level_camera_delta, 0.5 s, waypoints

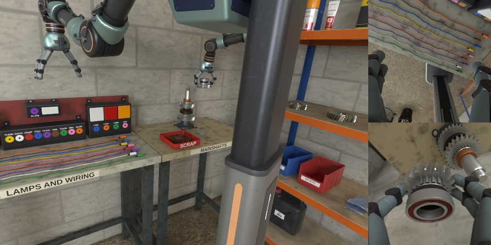R 130 177 1360, -8 95 29, -99 -3 -16, 65, tips 0 -42 145, 12 40 146, -12 40 146. L -464 110 865, 0 100 0, 60 0 80, 126, tips 0 75 145, 12 -74 147, -12 -74 147. Base. Camera 449, 2 30 95, 100 -6 0

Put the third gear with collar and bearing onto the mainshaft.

R412488494499476500485t500528494i500477496m500478496 L500500499 B500499500
